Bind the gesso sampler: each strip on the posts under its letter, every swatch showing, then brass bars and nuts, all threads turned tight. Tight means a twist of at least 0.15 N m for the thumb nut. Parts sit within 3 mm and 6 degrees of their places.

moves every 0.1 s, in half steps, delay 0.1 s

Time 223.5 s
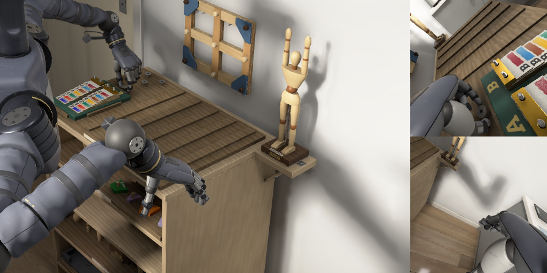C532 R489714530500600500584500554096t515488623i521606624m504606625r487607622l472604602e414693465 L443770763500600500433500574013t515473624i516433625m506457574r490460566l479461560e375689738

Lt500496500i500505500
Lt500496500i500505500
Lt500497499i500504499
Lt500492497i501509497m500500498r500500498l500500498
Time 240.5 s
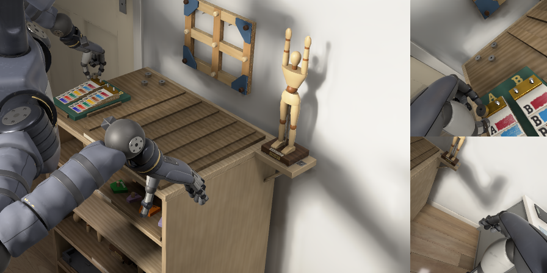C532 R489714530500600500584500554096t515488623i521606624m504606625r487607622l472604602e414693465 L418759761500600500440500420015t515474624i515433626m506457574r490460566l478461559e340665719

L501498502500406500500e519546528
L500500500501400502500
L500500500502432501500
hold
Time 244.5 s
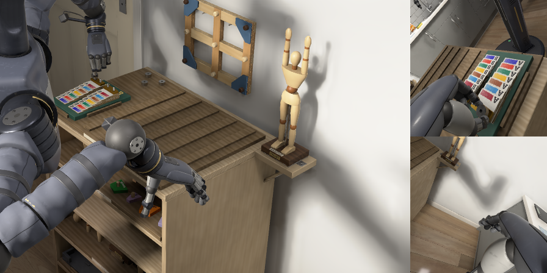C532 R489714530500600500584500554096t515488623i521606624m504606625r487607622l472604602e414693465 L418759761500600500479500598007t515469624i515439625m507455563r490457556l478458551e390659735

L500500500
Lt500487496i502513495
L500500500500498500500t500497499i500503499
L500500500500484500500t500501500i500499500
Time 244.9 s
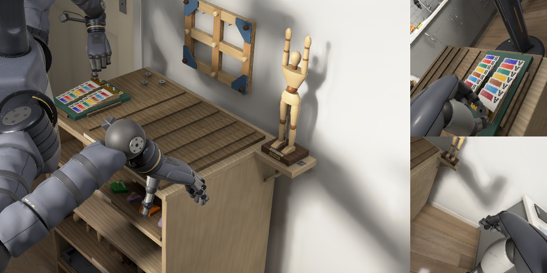C532 R489714530500600500584500554096t515488623i521606624m504606625r487607622l472604602e414693465 L418759761500600500479500598008t515470624i515438625m507455563r490457556l478458551e390659735

L500500500500444500500t500502500i500498500
L500498500500408500500t500503500i500497500
L500498500500392500500t501503500i500497500
L498498501500388500500t501503500e472452475
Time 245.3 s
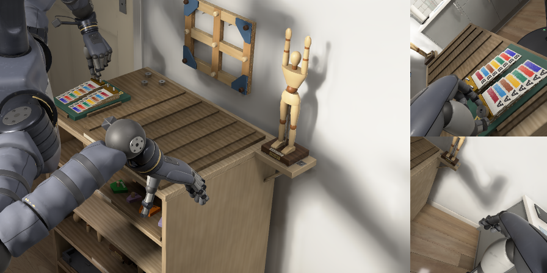C532 R489714530500600500584500554096t515488623i521606624m504606625r487607622l472604602e414693465 L418759761500600500428500569014t515473624i515435625m507455563r490457556l478458551e384653732

L499500502500390500500
L501500502502390499500t499500500i500498500m500501505r500502504l500502504
L501498502502390499500t500499500i500499500m500501506l500501503
L496498501502400499500t500499500m500500506r500502507l501502505
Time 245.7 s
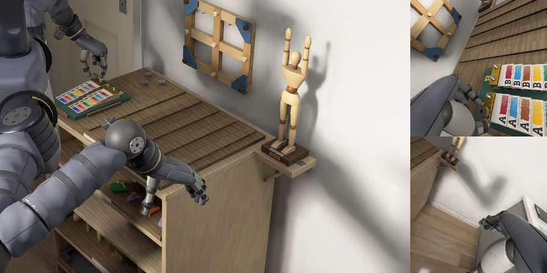C532 R489714530500600500584500554096t515488623i521606624m504606625r487607622l472604602e414693465 L418758762500600500401500483015t515474624i515432626m507456568r490459559l478459554e375644726

L496500499500434500500m499499504r500500504l501500503
L498500501500464500500m499499503r500500502l500500503
L501500504502474499500r500500502l500500502e460510493
L502500501500476500500m500500502
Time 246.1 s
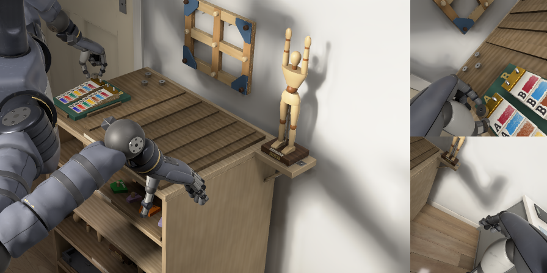C532 R489714530500600500584500554096t515488623i521606624m504606625r487607622l472604602e414693465 L418758762501600500410501456015t515474624i515432626m506455571r490459563l478460557e364645723

L500500500501476502500r500500502l501500501
L500500500501476502500r500500502l501500501e404564485
L499500498500476500500m500500501
L500500500500476500500l500501501e442556488
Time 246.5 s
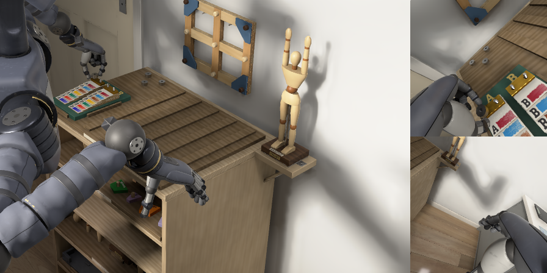C532 R488714530500600500584500554096t515488623i521606624m504606625r487607622l472604602e414693465 L417759762500600500420500440015t515474624i515432626m506456573r490459565l479460559e347656720

L502500499500464500500m500501501e462546492
L502500499500442500500m500501501
L502498501502424499500
L501498502502410499500m500500501e511548524
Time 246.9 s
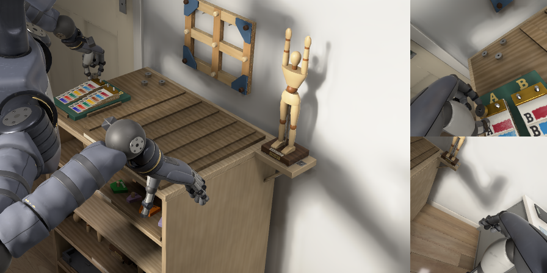C532 R489714529500600500584500554096t515488623i521606624m504606625r487607622l472604602e414693465 L418759761500600500450500413015t515474624i515432626m506457574r490459566l478461559e339669720

L499498502501398502500
L501498502501424502500
L502500499501466502500
hold
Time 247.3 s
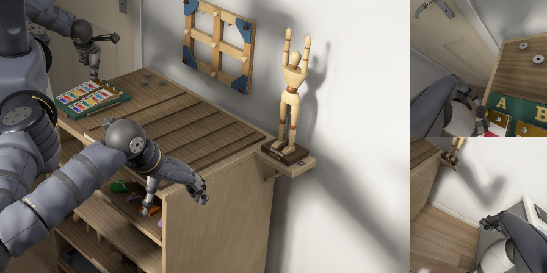C532 R489714530500600500584500554096t515488623i521606624m504606625r487607622l472604602e414693465 L418758762500600501501501400015t515474624i515432626m506457574r490459566l478461559e346674726

hold
Lt500499500i500502500
L500502500500502500500t500495500i500506500
hold
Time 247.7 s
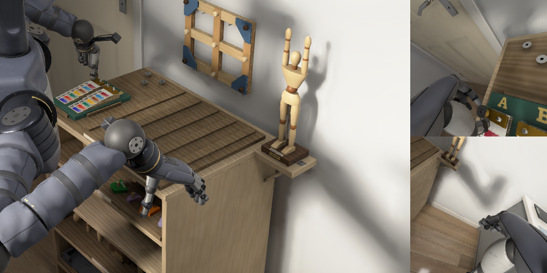C532 R489714530500600500584500554096t515488623i521606624m504606625r487607622l472604602e414693465 L418759762500600501500501400012t515473624i515435626m506457574r490459566l478461559e346674726

L499500498500502500500t500501500i500506500
Lt500497499i500505499
L500500500498510501500t501489497i502512496m500500497r500500498l501500498
L501500502498548501500t501485496i502515495r500500497
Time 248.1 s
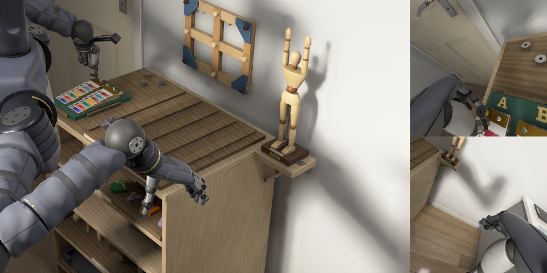C532 R489714530500600500584500554096t515488623i521606624m504606625r487607622l472604602e414693465 L418759762500600500492500400009t515471624i515438626m506456573r490459565l479461558e345674725

L500500500500586500500t500491498i501509497m500500497l501499497
L499498498499592498500m500500497r500500497
L499500498499584498500t501488497i502511496m500500497r500500497l501499498
L500500500500574500500t501488496i502514495m500500497l500500498
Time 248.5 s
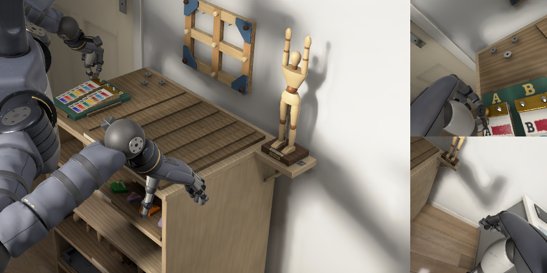C532 R489714530500600500584500554096t515488623i521606624m504606625r487607622l472604602e414693465 L418759762500600500438499421008t515470624i515438625m506456570r490459561l479460556e341664720

L500498500500554500500t501486496i503516495m500500497r500500497l500500498e537444504
L500498500499534498500t501484495i503518494m500500497l500500498
L498498501501526498500t501482494i503519493m500500497r500499497l500499498
L499498502502526499500m500500497l500499498
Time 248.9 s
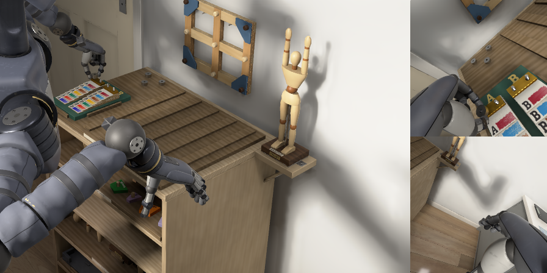C532 R489714530500600500584500554096t515488623i521606624m504606625r487607622l472604602e414693465 L418759762500600500417500445008t516470624i515438625m507456566r490459558l478460553e351652721

L501498502500526500500m500500497r500499498l500499498e594442514
L502500499500524500500m500499498r500499498
L500498500500524500500
L500498500500526500500
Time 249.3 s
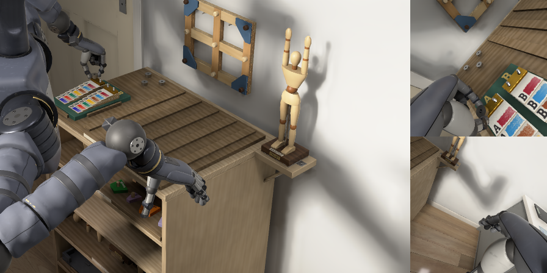C532 R489714530500600500584500554096t515488623i521606624m504606625r487607622l472604602e414693465 L418759762500600501408500461008t515470624i515439625m507455563r490458556l478459551e366644723

L501498502500548500500
L502498501500582500500
L502500499500604500500
L499500498498610501500
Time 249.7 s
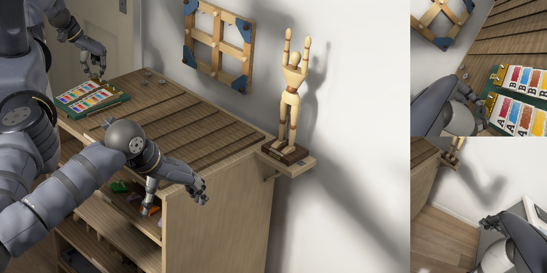C532 R489714530500600500584500554096t515488623i521606624m504606625r487607622l472604602e414693465 L418759762500600501401500515008t516470624i515439625m507455563r490458556l478459551e379646728

L499498498498612501500
L499500498500612500500e537548527
L499500498500610500500
L499498498501608502500
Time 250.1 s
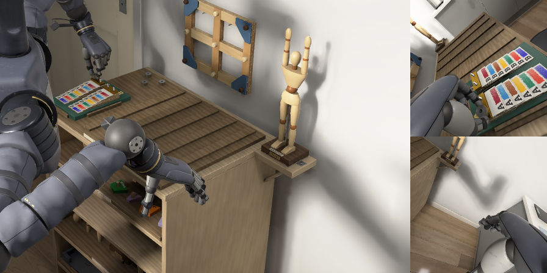C532 R489714530500600500584500554096t515488623i521606624m504606625r487607622l472604602e414693465 L418759761500600501446500584008t515470624i515439625m507455563r490458556l478459551e387656733

L500498500498580501500
L500498500498536501500
hold
hold
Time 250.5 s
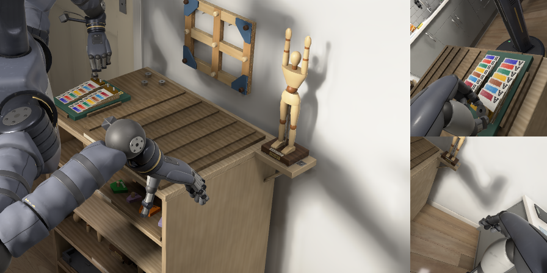C532 R489714530500600500584500554096t515488623i521606624m504606625r487607622l472604602e414693465 L418759761500600500479500598008t515470624i515439625m507455563r490458556l478459551e390660735

hold
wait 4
Lt501487496i502513496r500499500
L499496498500492500500t500496499i500504499r500499500
L500496500500454500500t500501500i500499500r500501500
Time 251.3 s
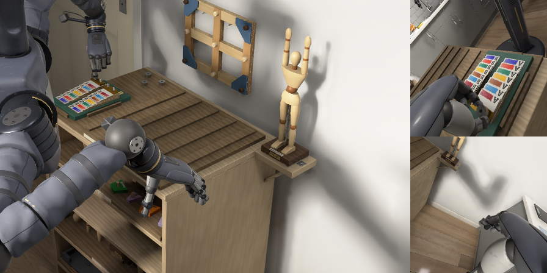C532 R489714530500600500584500554096t515488623i521606624m504606625r487607622l472604602e414693465 L418759761500600500477500597009t515470624i515438625m507455563r490457556l478459551e389659735

L500498500500412500500t501502500i500498500r500501500e473466485
L500498500502392499500t501503500i500497500
L498498501502388499500
L498500501500390500500
